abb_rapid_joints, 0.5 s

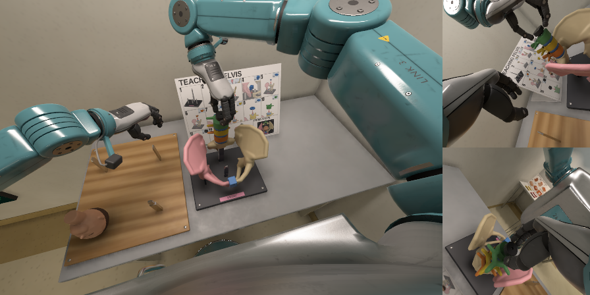R joints 107 10 -101 63 126 -115 -139, 464 -101 264, -1 2 -100, -97 -26 0, 36, tips 15 21 124, 24 72 125, 6 72 125. L joints 66 49 -65 125 42 -56 29, 499 101 220, 31 -11 -95, -66 69 -29, 32, tips 15 -23 125, 23 -70 126, 7 -70 125. Torso joints 294. Base. Head -15 55. Camera 143 -18 577, 55 -15 -82, -26 -97 0
T_ROB_R: MoveAbsJ [106.7,9.7,-100.6,62.6,126.1,-114.9,-139.3], vmax, fine, tool0;
T_ROB_R: g_MoveTo 36.1;
T_ROB_R: Set_thumb [15.1,20.9,124.5];
T_ROB_R: Set_index [23.9,72.1,125.3];
T_ROB_R: Set_middle [6.2,72.0,125.3];
T_ROB_L: MoveAbsJ [66.4,49.1,-64.9,125.0,42.3,-55.9,28.8], vmax, fine, tool0;
T_ROB_L: g_MoveTo 31.8;
T_ROB_L: Set_thumb [14.8,-23.4,124.6];
T_ROB_L: Set_index [23.5,-70.4,125.8];
T_ROB_L: Set_middle [6.5,-70.0,125.2];
Set_torso [294.5];
Set_base [0.0,0.0,0.0];
Set_head [-14.9,55.1];

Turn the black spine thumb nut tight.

T_ROB_R: MoveAbsJ [107.3,9.2,-101.7,62.9,125.5,-115.2,-140.5], vmax, fine, tool0;
T_ROB_R: g_MoveTo 28.3;
T_ROB_R: Set_thumb [15.1,26.9,124.5];
T_ROB_R: Set_index [23.9,67.1,125.3];
T_ROB_R: Set_middle [6.2,67.0,125.3];
T_ROB_L: MoveAbsJ [66.4,49.1,-64.9,125.0,42.3,-55.8,28.8], vmax, fine, tool0;
T_ROB_L: g_MoveTo 31.5;
T_ROB_L: Set_thumb [14.9,-23.2,124.6];
T_ROB_L: Set_middle [6.5,-70.7,125.5];
Set_base [-0.1,0.1,0.0];
